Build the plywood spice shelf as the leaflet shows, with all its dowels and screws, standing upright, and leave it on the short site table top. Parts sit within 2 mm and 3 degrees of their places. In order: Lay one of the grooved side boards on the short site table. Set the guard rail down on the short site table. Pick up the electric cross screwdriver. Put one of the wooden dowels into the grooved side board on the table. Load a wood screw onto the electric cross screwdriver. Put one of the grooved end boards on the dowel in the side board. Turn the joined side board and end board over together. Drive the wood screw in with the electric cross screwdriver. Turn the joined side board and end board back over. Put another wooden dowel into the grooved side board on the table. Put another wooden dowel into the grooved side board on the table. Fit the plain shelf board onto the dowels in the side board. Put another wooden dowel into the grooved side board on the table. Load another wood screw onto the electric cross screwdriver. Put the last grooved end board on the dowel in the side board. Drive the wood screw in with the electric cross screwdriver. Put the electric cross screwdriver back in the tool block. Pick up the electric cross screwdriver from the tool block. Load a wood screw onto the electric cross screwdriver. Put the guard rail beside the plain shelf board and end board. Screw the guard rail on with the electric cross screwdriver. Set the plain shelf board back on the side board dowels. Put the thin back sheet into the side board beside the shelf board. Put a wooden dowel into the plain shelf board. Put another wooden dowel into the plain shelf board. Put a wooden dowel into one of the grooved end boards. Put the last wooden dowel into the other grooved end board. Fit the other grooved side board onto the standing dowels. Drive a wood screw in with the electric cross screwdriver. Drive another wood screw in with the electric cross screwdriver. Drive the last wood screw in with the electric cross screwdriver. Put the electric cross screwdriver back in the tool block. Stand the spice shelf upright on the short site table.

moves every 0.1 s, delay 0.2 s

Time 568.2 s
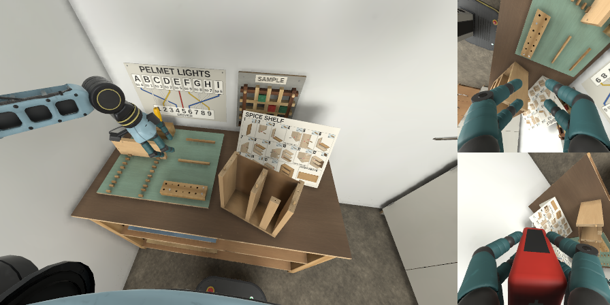C552 R610546297508578562428548449033t520477630i519526630m481523630r481475631e626559214 L447611346530594514471495595034t519525631i519475631m481475631r481525631e383544279 E508552

L439512519495502513500e507499511
L439513518495501513500e509496513
L439513519495501513500e510500514
L445511517496501512500e510505515
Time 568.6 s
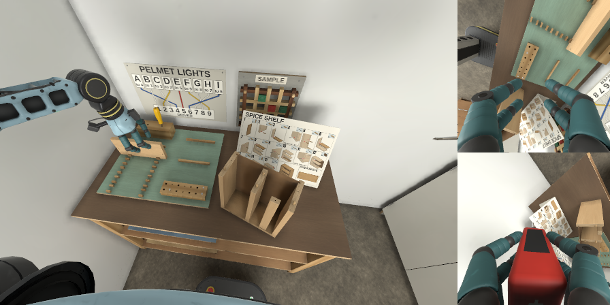C552 R610546297508578562428548450033t520477630i519526630m481523630r481475631e626559214 L425615353517598507473498596034t519525631i519475631m481475631r481525631e385545281 E508552

L454509513497501510500
L469506509498501507500
L483503504
hold
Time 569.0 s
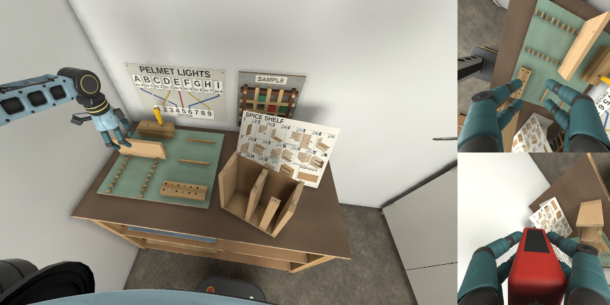C552 R610547297508578562428548449033t520477630i519526630m481523630r481475631e626559214 L408619358505600501475500597034t519525631i519475631m481475631r481525631e388546286 E508552

hold
hold
hold
hold
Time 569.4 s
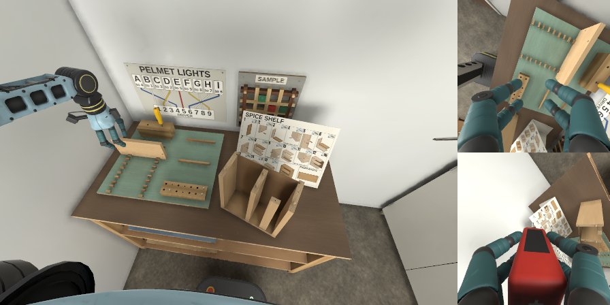C552 R610547297508578562428548449033t520477630i519526630m481523630r481475631e626559214 L402621360500600500475500597034t519525631i519475631m481475631r481525631e389546287 E508552

hold
hold
L500500498
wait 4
B499506495
B498516487
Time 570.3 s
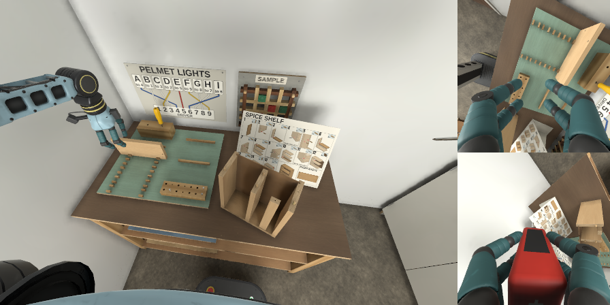C552 R610547297508578562428548449033t520477630i519526630m481523630r481475631e626559214 L402621360500600500475500597034t519525631i519475631m481475631r481525631e389546287 E508552

B498528477
B497538468
B496547460
B496554455
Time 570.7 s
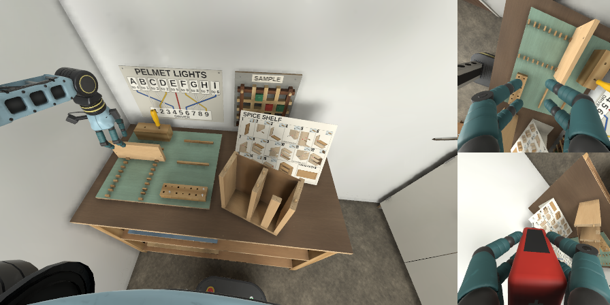C552 R609547297507578562428547449033t520477630i519526630m481523630r481475631e623559214 L401620360500600500475500597034t519525631i519475631m481475631r481525631e386546287 E508552

B496558451
B496560449
B496560449
B496558451
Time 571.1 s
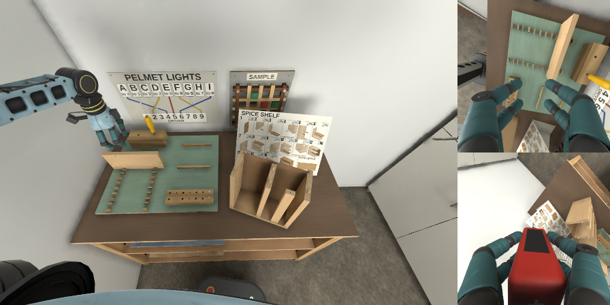C552 R610546297508578562428548449033t520477630i519526630m481523630r481475631e630559217 L402621360500600500475500597034t519525631i519475631m481475631r481525631e391546285 E508552

B496553455
B497546462
B497537469
B498526478
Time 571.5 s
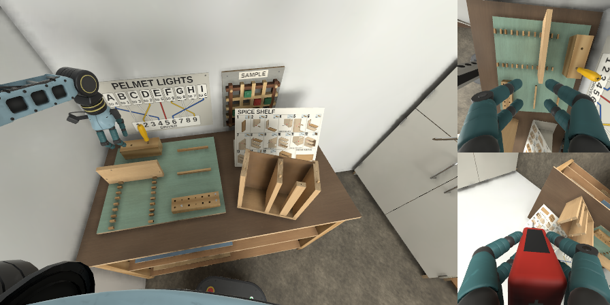C552 R610546297508578562428548449033t520477630i519526630m481523630r481475631e629559216 L402621360500600500475500597034t519525631i519475631m481475631r481525631e391546286 E508552

B498515487
hold
hold
hold
